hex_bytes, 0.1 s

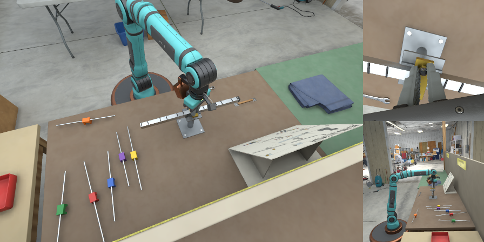R 76 618 426, 0 100 0, -69 0 -73, 12. Camera 788, 2 85 52, 100 -3 0

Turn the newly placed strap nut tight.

8008008008027FD580CC8
